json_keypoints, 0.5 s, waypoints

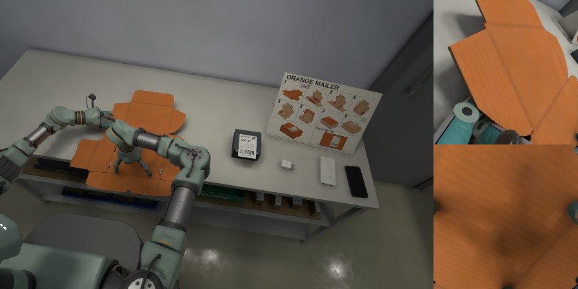R 504 4 818, 6 0 -100, -100 -7 -6, 142, tips 0 -83 146, 66 40 148, -67 41 147. L 713 135 836, 48 -79 -37, -11 -48 87, 30, tips 0 -35 129, 13 -13 155, -15 -8 155. Base. Camera 46 -313 1754, 55 0 -84, 13 -99 9
{"right": {"points": [497.3, 4.0, 937.5, 585.1, 8.8, 822.4, 423.6, -1.8, 812.9], "thumb": [0.0, -82.7, 146.0], "index": [65.6, 40.4, 148.2], "middle": [-67.3, 41.3, 147.5]}, "left": {"points": [654.8, 230.3, 880.4, 710.0, 123.3, 857.5, 715.4, 147.3, 813.5], "thumb": [0.0, -34.7, 129.1], "index": [12.8, -12.6, 155.3], "middle": [-14.9, -8.1, 155.4]}, "base": [0.0, 0.0, 0.000]}

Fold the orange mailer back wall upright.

{"right": {"points": [504.9, -26.2, 976.6, 585.2, -30.2, 856.2, 427.8, 8.4, 859.0], "thumb": [0.0, -81.4, 146.5], "index": [70.8, 41.0, 146.8], "middle": [-70.8, 40.7, 146.6]}, "left": {"points": [654.8, 230.2, 881.4, 710.1, 123.2, 858.2, 715.4, 147.1, 814.7], "thumb": [0.0, -32.9, 130.8], "index": [12.7, -12.5, 155.3], "middle": [-14.8, -8.1, 155.4]}, "base": [0.0, -0.6, 0.000]}
